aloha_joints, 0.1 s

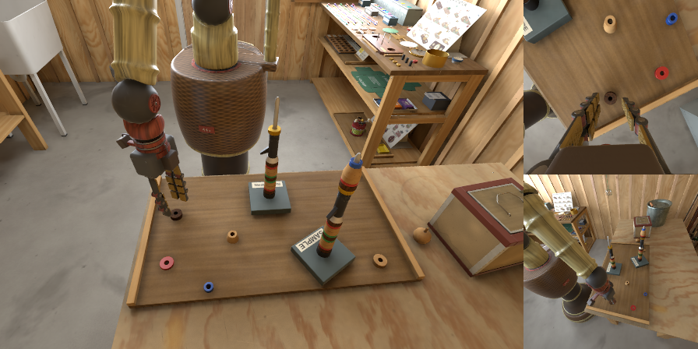R joints -3 32 19 99 8 29 -84, 599 47 75, 1 7 -100, 98 -18 0, 46. Torso joints 265. Camera 1018 332 622, -72 -10 -69, -18 98 4
[-0.048, 0.561, 0.334, 1.725, 0.143, 0.509, -1.471, 0.35, 0.265]

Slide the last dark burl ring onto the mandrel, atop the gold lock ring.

[-0.046, 0.584, 0.347, 1.715, 0.148, 0.484, -1.479, 0.35, 0.265]
